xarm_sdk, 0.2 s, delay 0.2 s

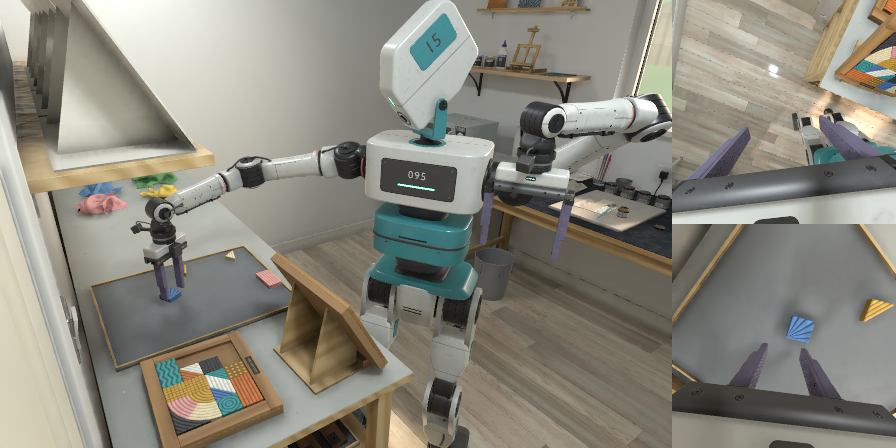R 433 -644 61, 0 0 -100, -100 -9 0, 59. L 339 281 382, 0 0 -100, 0 -100 0, 128. Base. Camera 1264 307 804, -82 -40 -41, -44 90 1
right.set_servo_cartesian([432.9, -643.8, 61.3, 179.9, 0.2, -84.8])
right.set_gripper_position(391)
left.set_servo_cartesian([339.4, 280.7, 382.3, 180.0, 0.0, 0.0])
left.set_gripper_position(850)
base.move(0.0, 0.0, 0.0)

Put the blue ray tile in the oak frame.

right.set_servo_cartesian([409.1, -682.9, 53.5, 179.7, 0.1, -91.4])
left.set_servo_cartesian([339.6, 280.8, 382.2, 180.0, 0.0, 0.0])
